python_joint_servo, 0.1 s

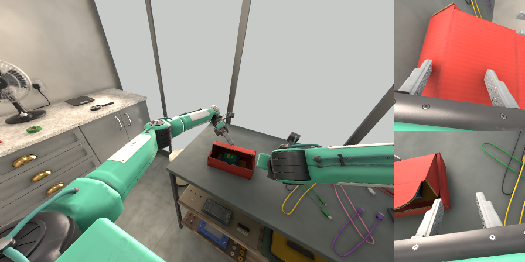R joints 119 25 -119 125 57 -70 109, 565 -64 150, 68 2 -73, 2 -100 0, 50. L joints 81 20 -86 39 142 -98 -48, 708 109 88, -47 -72 -50, -71 -3 70, 80. Torso joints 558. Base. Camera 136 39 547, 74 36 -57, 44 -90 0
right.servo_j([2.070, 0.428, -2.075, 2.179, 0.993, -1.223, 1.902])
right.gripper.move(0.050)
left.servo_j([1.414, 0.342, -1.508, 0.688, 2.481, -1.711, -0.832])
left.gripper.move(0.080)
torso.move(0.558)
base.move(0.000, 0.000, 0.000)

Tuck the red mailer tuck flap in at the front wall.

right.servo_j([2.109, 0.417, -2.014, 2.074, 1.355, -1.171, 1.678])
left.servo_j([1.413, 0.343, -1.508, 0.690, 2.478, -1.709, -0.835])
